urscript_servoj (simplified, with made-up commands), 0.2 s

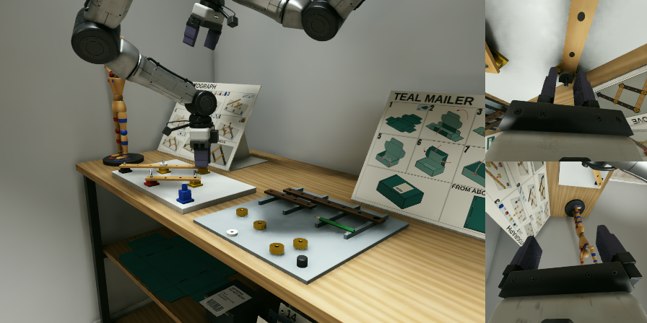R joints 54 -17 -57 73 39 -90 10, 494 237 396, 15 35 -93, -85 53 6, 94. L joints 35 40 -83 88 46 -61 -40, 390 232 54, 0 -1 -100, 99 -11 0, 30. Torso joints 542. Camera -702 146 336, 97 -3 -25, -3 -100 -1
right: servoj([0.9352, -0.2892, -1.0008, 1.2702, 0.6829, -1.5791, 0.1815])
right: rq_move(0)
left: servoj([0.6091, 0.6983, -1.4436, 1.5321, 0.8089, -1.0722, -0.6959])
left: rq_move(173)
set_torso([0.542])

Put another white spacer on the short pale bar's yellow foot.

left: servoj([0.6185, 0.7205, -1.4382, 1.5831, 0.8111, -1.1012, -0.6798])
